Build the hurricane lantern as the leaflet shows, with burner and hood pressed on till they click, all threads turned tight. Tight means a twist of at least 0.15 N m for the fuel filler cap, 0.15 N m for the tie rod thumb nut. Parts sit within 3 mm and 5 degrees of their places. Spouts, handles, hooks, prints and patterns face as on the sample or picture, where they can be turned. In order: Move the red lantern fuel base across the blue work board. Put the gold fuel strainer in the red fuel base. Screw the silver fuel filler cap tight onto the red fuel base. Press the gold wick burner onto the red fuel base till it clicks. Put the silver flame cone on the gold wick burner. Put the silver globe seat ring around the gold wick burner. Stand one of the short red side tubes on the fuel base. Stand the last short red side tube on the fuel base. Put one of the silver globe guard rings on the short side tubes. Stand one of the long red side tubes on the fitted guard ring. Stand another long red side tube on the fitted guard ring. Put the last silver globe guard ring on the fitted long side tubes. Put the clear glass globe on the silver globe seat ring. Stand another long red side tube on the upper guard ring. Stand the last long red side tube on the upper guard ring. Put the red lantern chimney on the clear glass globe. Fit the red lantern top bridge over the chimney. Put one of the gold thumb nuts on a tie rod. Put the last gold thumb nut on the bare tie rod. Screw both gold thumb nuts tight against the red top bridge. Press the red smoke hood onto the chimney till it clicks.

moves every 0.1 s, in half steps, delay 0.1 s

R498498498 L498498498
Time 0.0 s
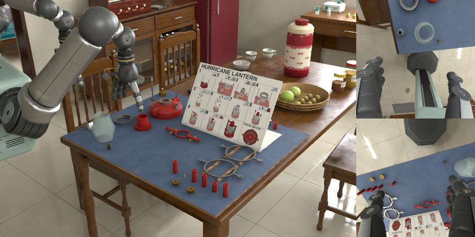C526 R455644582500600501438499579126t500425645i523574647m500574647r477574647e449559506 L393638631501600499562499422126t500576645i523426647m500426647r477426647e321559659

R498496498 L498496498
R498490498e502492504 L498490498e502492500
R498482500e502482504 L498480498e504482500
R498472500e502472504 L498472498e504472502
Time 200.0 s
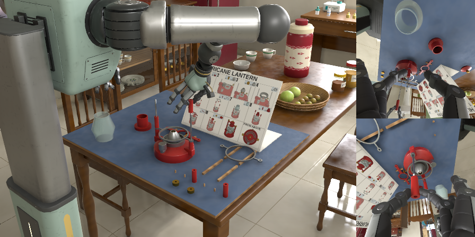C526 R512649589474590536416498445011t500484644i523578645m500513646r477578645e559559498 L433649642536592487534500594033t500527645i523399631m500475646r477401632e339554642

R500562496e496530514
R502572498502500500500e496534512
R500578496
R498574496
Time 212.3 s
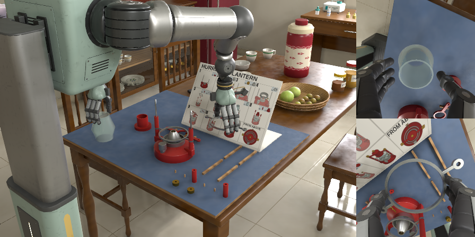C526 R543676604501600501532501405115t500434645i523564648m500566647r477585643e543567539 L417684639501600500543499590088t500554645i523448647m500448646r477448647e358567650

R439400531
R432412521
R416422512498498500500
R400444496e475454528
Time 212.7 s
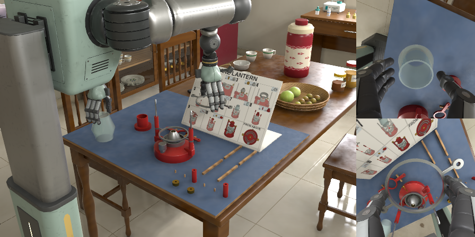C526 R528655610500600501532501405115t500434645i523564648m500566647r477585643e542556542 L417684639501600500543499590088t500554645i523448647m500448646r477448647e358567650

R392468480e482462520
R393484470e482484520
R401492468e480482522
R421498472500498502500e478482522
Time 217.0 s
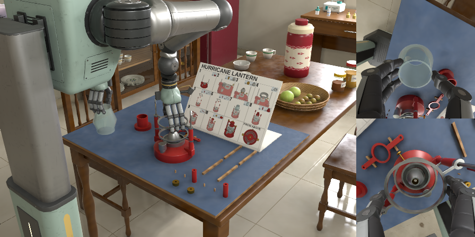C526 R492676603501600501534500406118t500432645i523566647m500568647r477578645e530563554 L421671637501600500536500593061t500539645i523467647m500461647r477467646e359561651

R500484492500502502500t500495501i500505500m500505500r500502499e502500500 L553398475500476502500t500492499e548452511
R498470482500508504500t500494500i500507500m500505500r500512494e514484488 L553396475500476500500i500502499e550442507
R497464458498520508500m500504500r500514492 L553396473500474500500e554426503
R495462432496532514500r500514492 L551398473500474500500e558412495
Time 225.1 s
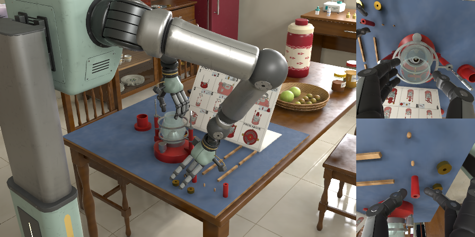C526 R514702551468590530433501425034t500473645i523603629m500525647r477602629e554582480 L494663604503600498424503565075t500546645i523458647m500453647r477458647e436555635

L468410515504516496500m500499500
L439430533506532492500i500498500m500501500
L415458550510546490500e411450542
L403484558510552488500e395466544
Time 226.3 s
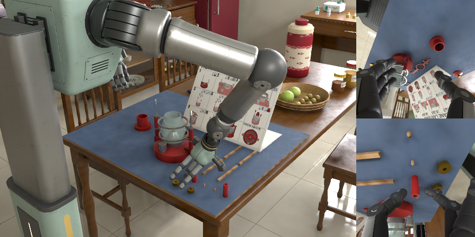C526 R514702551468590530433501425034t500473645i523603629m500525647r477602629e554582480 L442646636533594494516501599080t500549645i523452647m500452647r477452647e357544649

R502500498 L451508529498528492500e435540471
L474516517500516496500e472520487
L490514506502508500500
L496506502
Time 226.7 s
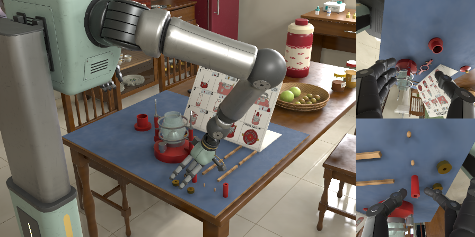C526 R514702551468590530433501426034t500473645i523603629m500525647r477602629e554582480 L433648642536592487534500594080t500549645i523452647m500452647r477452647e339553642

L498500498500500500500
hold
hold
hold
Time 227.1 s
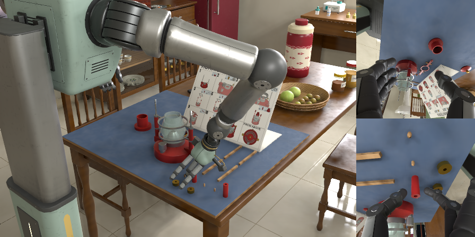C526 R514702551468590530433501425034t500473645i523603629m500525647r477602629e554582480 L433649642536592487534500594080t500549645i523452647m500452647r477452647e339553642

hold
R502500498 L502500498
hold
L502498498
hold
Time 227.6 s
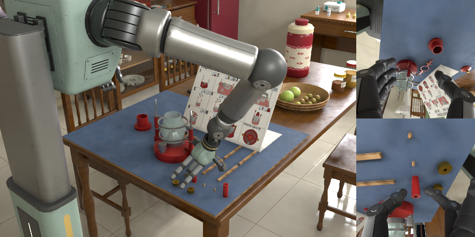C526 R514702551468590530433501426034t500473645i523603629m500525647r477602629e554582480 L434649642536592487534500594080t500549645i523452647m500452647r477452647e339553643

hold
Rt500502500m500498500
Rt500506500m500494500
Rt500509500m500491500
Rt500508500
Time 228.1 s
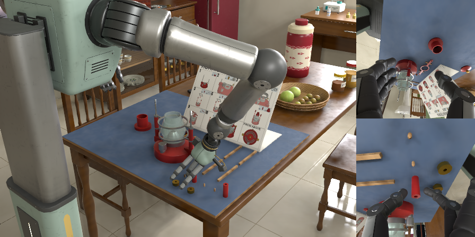C526 R514702551468590530433501426028t500476645i523603629m500522647r477602629e554582480 L434649642536592487534500594080t500549645i523452647m500452647r477452647e340553643

Rt500505499i500498501m500494498r500499501
Rt500501500i500499500m500499500r500501500
Rt500503500m500497500
Rt500504499i500501500m500495499r500499501
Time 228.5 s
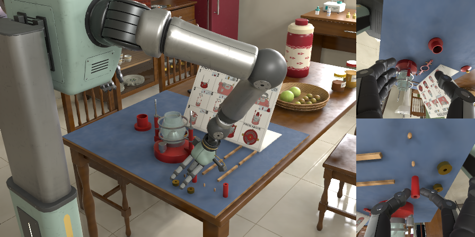C526 R514702551468590530433501426017t500482645i523601630m500516646r477602629e554582480 L434649642536592487534500594080t500549645i523452647m500452647r477452647e340553643

Rt500509497i500499501m500487495r500495505
Rt500513494i500494505m500480491r500494505
Ri500494505r500494505
Rt500513495i500494505r500494505
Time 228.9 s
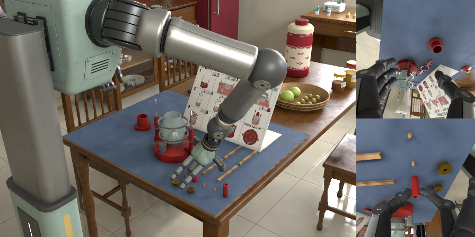C526 R514702551468590530433501426013t500484644i523600631m500514646r477599632e554582480 L434649642536592487534500594080t500549645i523452647m500452647r477452647e340553643

Ri500494505m500481492r500494505
Ri500493505r500493505
Ri500493504
R498492498i500493504
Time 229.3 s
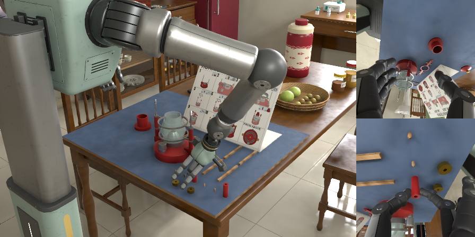C526 R514702551468590530433501426012t500484644i523591638m500514646r477591639e554582480 L434649642536592487534500594080t500549645i523452647m500452647r477452647e340553643

R498470498i500493504r500496502
R500444498i500493504r500496502
R500414498i500493504r500495503
R498392500i500494503r500495503
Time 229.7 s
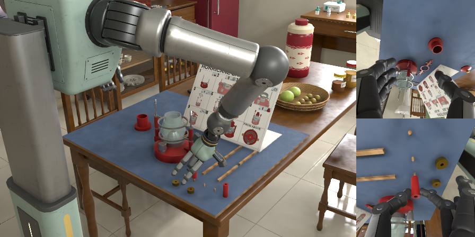C526 R514696551468590530433501426012t500484644i523584642m500514646r477586641e555579477 L434649642536592487534500594080t500549645i523452647m500452647r477452647e340553643

R498384508498502500500e507444474
R498384522498504502500e506450488
R497396546498508502500e508464514
R495406568500512500500e511468538
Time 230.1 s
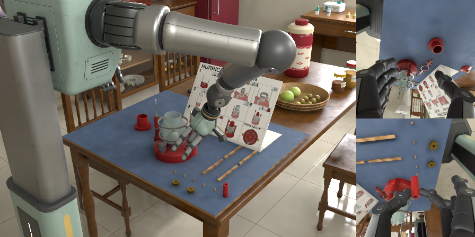C526 R514671553468590530432501427012t500484644i523579645m500514646r477582644e556567471 L434649642536592487534500594080t500549645i523452647m500452647r477452647e340553643

R492416584500516500500 L498500498
R492428590498518500500
R494432590498518500500 L498498498
R494440580500516502500
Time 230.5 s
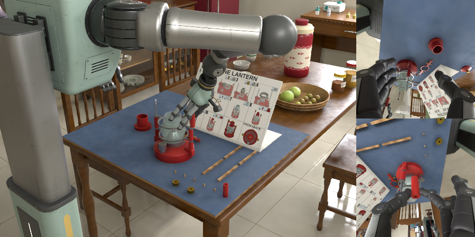C526 R513650574473590533423500436012t500484644i523578645m500514646r477582644e559560486 L434649642536592487534500594080t500549645i523452647m500452647r477452647e340553643

R495450566500514502500
R495466548500512500500
R497490530
R498512512
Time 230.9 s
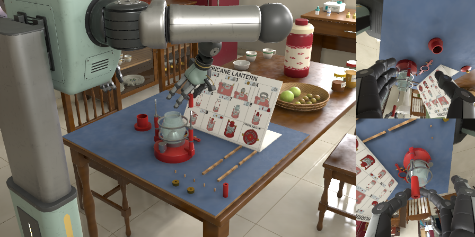C526 R512641587475590535417499444012t500484644i523578645m500514646r477582644e559557495 L434649642536592487534500594080t500549645i523452647m500452647r477452647e339553643

R500512502500502500500
hold
R500500498
hold
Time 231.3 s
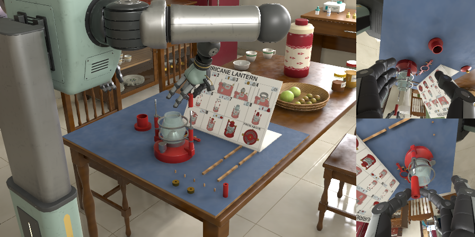C526 R512643589476590536416499445012t500484644i523578645m500514646r477582644e559558498 L434649642536592487534500594080t500549645i523452647m500452647r477452647e339553643

hold
R500504496
R500510496500500502500
R500512496e500500502
R498510498
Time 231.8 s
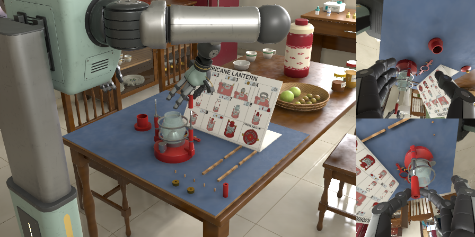C526 R512645589475590535416498445012t500484644i523578645m500514646r477582644e559559498 L434649642536592487534500594080t500549645i523452647m500452647r477452647e339553643

R498508500
R500508498
R500508496
R500508496
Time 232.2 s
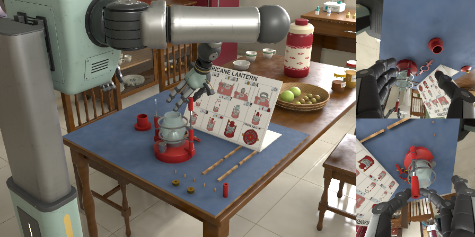C526 R512647589475590535416498445012t500484644i523578645m500514646r477582644e559559498 L434649642536592487534500594080t500549645i523452647m500452647r477452647e339553643

R500508498
R500504498
hold
hold
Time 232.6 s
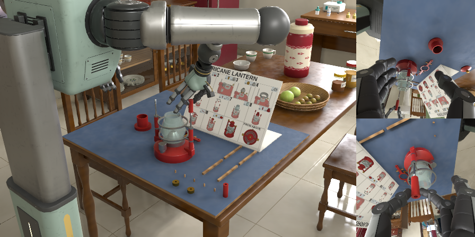C526 R512649589475590535416498445012t500484644i523578645m500514646r477582644e558560498 L434649642536592487534500594080t500549645i523452647m500452647r477452647e339553643

R498500498
hold
R500504498
R500526498
R498548498
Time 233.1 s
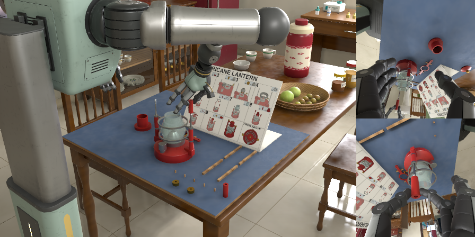C526 R512650589475590536416498445012t500484644i523578645m500514646r477582644e558560498 L434649642536592487534500594080t500549645i523452647m500452647r477452647e339553643

R498558498
R500556498
R500544496502500500500
R500528496
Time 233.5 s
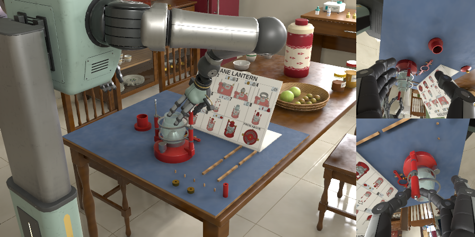C526 R512663589475590535416498445012t500484644i523578645m500514646r477582644e558567500 L434649642536592487534500594080t500549645i523452647m500452647r477452647e339553643

hold
R498502498
hold
hold
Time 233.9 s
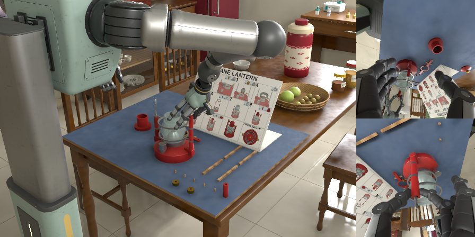C526 R512665589475590536416498445012t500484644i523578645m500514646r477582644e557569500 L434649642536592487534500594080t500549645i523452647m500452647r477452647e339553643

R500498498t500509497m500486495 L512514506502508504500t500498500i500502500m500501500r500502500
Rt500503499m500496499 L524534516504518510500t500496500i500504500m500504500r500504500
Rt500499500m500501500 L539554529508526516500t500499500i500500499m500499500r500500499
L549566537512534518500t500496500i500501500m500501500r500501500
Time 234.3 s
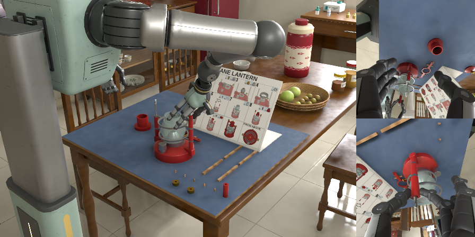C526 R512665589475590536416498445013t500484644i523578645m500515646r477582644e557569500 L437654645530594486542500591077t500548645i523454647m500453647r477454647e346552646

Rt500499500 L555574541514538520500t500501500i500501500m500501500r500501500
R500496496t500499500m500500499 L553576541516538520500t500501500i500501500m500500499r500501500
R500476492500502500500t500497500m500503500 L553576539516538518500t500495500i500504500m500503500r500504500
R502460484500508500500t500492500i500509495m500508500r500508495 L549570537516536514500t500499500i500501500m500501500r500501500e618542496
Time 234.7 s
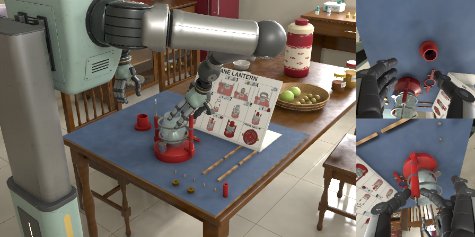C526 R512665589475590536416498445016t500482645i523578645m500516646r477582644e557569500 L449671655512599490566500575076t500547645i523455646m500454647r477455646e376555654

R513478462500526500500t500492500i500515491m500509500r500512493 L541562533516532512500t500499500i500501500m500501500r500501500
R523510438500544500500i500517490m500506500r500512492 L532552525514526510500m500501500
R532534417502560500500i500515490r500510492e496516414 L520540514510516506500
R538544403502570498500i500510493r500508494 L510530506506508502500m500501500
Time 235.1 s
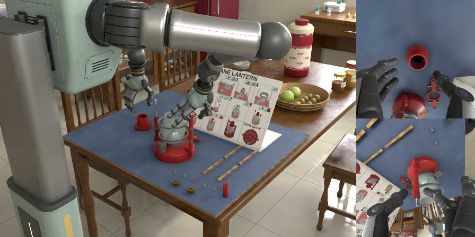C526 R517663579484590541405498468032t500475645i523594636m500524646r477593637e558568490 L458684662501600498581500558073t500545645i523456646m500455647r477456646e399563652

R538546401500574498500i500506495r500508493 L502514500
R538548401500574498500 L498502500
R538548403500574498500r500502498
R540548403500574498500r500504496
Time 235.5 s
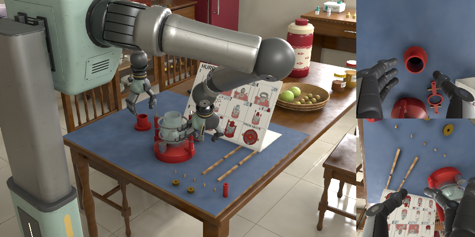C526 R527675554513590542405499531033t500474645i523601630m500524646r477599633e553573465 L458687662501600500582500557072t500546645i523456646m500455647r477456646e403566651

R540548405500572498500r500504496e483510456
R538548407500570500500e487508470
R532538425500558500500e490508482
R525532438500546498500e494508488
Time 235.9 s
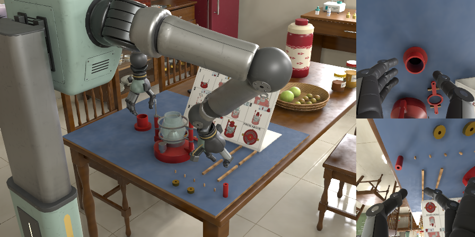C526 R535684536531590532429499571033t500474645i523601630m500524646r477599633e551574458 L458687662501600500582500557072t500546645i523456646m500455647r477456646e403566651

R515528460500530498500
R506526480500516500500i500501499r500504496
R502516492
hold
